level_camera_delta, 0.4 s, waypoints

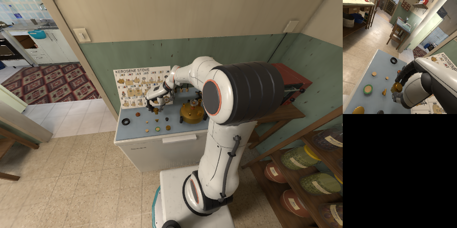R -103 573 523, -2 100 1, -99 -2 15, 30, tips 22 39 177, 33 91 178, 9 90 177, -15 61 80, -31 60 72. Base. Head -8 50. Camera 708, 0 77 64, 100 0 0

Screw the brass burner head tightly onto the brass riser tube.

R639440526499476499485t501512497i499493498m500495498r500501500l501500500 B500500500
